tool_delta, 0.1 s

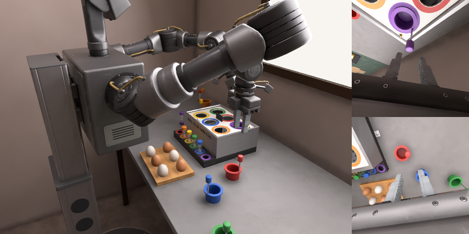R 215 414 781, 0 100 1, 43 0 -90, 33. L 298 425 1050, 43 86 -29, 56 -1 83, 36. Base. Camera 1459, -1 43 90, 100 2 0

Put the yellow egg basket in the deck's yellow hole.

R500500500 L534524474500509500500 B500500500
